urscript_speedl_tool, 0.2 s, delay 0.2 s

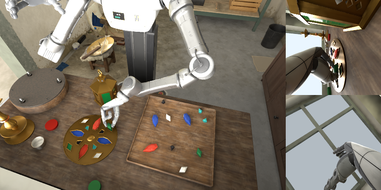R -302 215 507, 43 13 -89, -85 -28 -45, 104, tips 9 -10 133, 25 112 135, 7 113 135, -11 113 131. L -187 770 440, -6 70 -71, 100 6 -2, 7, tips 16 -34 134, 18 -66 135, 7 -48 68, -11 -47 60. Base. Camera 806, -2 77 63, 100 2 0

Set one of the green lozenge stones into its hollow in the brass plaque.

speedl(in_tool([0.000, 0.000, 0.000, 0.00, 0.00, 0.00]), a=5) # right
rq_move(0) # right
set_thumb([0.000, 0.000, 0.000]) # right
set_index([0.000, 0.000, 0.000]) # right
set_middle([0.000, 0.000, 0.000]) # right
set_ring([0.000, 0.000, 0.000]) # right
speedl(in_tool([0.019, 0.001, 0.017, 0.00, 0.00, 0.00]), a=5) # left
rq_move(255) # left
set_thumb([0.000, 0.000, 0.000]) # left
set_index([0.000, 0.000, 0.000]) # left
set_middle([0.000, 0.000, 0.000]) # left
set_ring([0.000, 0.000, 0.000]) # left
set_base([0.000, 0.000, 0.00])
